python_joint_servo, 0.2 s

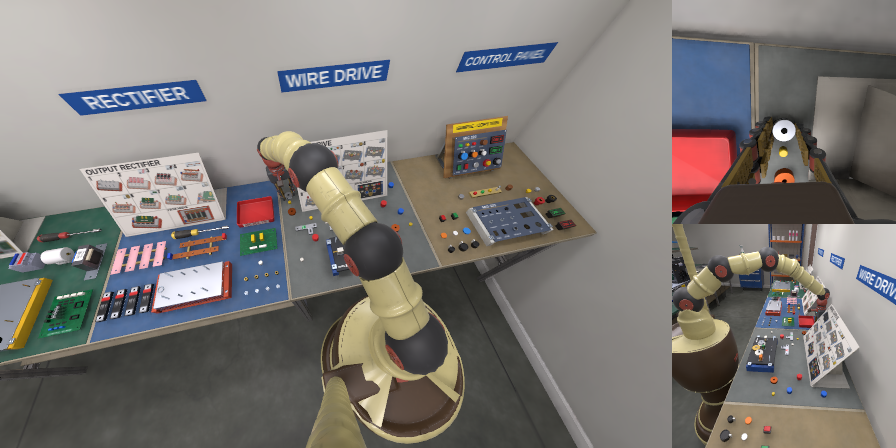R joints -20 52 18 55 -5 56 19, 755 250 874, 1 -7 -100, 8 -99 8, 35. Torso joints 254. Base. Camera 47 180 1729, 49 -12 -86, -23 -97 0
arm.servo_j([-0.357, 0.915, 0.309, 0.955, -0.086, 0.978, 0.329])
arm.gripper.move(0.035)
torso.move(0.254)
base.move(0.000, 0.000, 0.000)

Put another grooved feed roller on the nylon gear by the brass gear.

arm.servo_j([-0.370, 0.856, 0.328, 1.008, -0.087, 0.967, 0.343])
arm.gripper.move(0.025)
